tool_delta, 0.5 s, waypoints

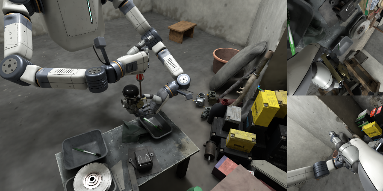R -22 297 624, 7 5 100, 100 -1 -7, 0, tips 66 95 80, 22 44 72, 5 43 73, -11 39 71, -29 48 75. L -32 515 552, -93 -26 -27, 19 -95 26, 51, tips 12 -13 125, 23 -71 125, 6 -87 126, -17 -85 121, -26 -77 109. Camera 916, -1 64 77, 100 2 0

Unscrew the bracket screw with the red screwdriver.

R512490497513500500500t498501500i500501497m500501496r500500496l500499499 L500503500498494499485t501472495i497513497m500516497r505506499l495503501
